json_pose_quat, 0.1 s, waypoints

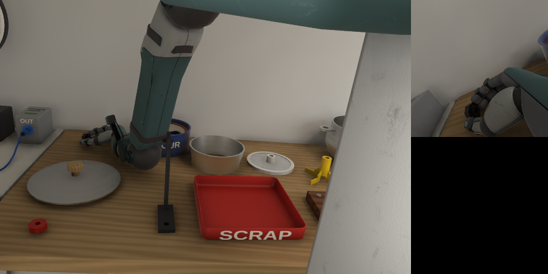R 682 234 18, 54 79 -28, 83 -56 0, 26, tips 15 25 125, 24 66 125, 6 66 126. Camera -205 274 384, 86 -36 -37, -36 -93 9
{"arm": {"position": [0.682, 0.234, 0.018], "rotation": [0.278, -0.707, -0.375, -0.531], "gripper": 0.026, "thumb": [0.015, 0.025, 0.125], "index": [0.024, 0.066, 0.125], "middle": [0.006, 0.066, 0.126]}}

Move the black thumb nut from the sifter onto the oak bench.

{"arm": {"position": [0.683, 0.233, 0.017], "rotation": [0.279, -0.707, -0.375, -0.532], "gripper": 0.037, "thumb": [0.014, 0.021, 0.124], "index": [0.024, 0.073, 0.125], "middle": [0.006, 0.073, 0.126]}}
